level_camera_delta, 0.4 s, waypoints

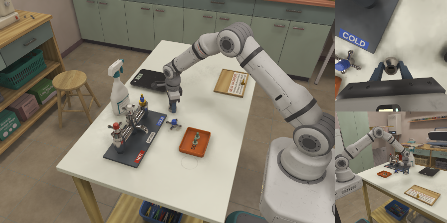R 12 883 1034, 0 100 1, -21 -1 98, 44. Base. Camera 900, -1 66 75, 100 1 0

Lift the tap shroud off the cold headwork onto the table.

R500500500499500500517 B500500500
